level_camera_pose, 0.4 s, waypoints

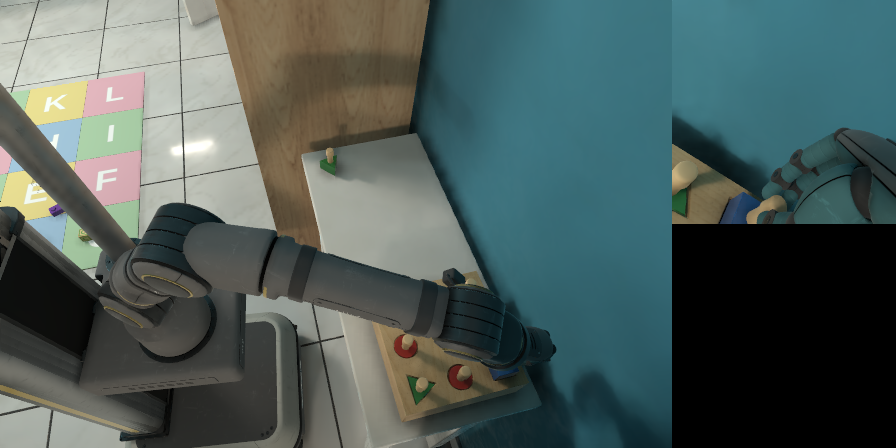R 230 606 172, 0 100 3, 100 0 0, 8, tips 12 29 104, 20 49 105, 5 51 105. Base. Camera 725, -2 84 55, 100 3 0
R557652293500600503600500500008t500500500i500500500m500500500 B500500500

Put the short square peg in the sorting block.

R558655293500600504600500500000t500507498i499496499m500496498
